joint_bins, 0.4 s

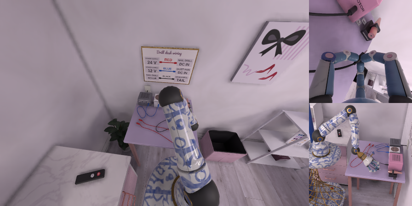R joints -28 51 -41 132 -11 -49 98, 577 -102 47, 79 -20 -58, 9 -90 42, 8, tips 0 -13 132, 9 5 131, -11 6 132. Torso joints 517. Base. Head 4 46. Camera 21 156 743, 70 4 -72, 6 -100 0

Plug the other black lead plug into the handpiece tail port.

152 138 135 95 88 131 136 0 128 128 128 129 129 129 128 128 128 128 128 128 128 128 128
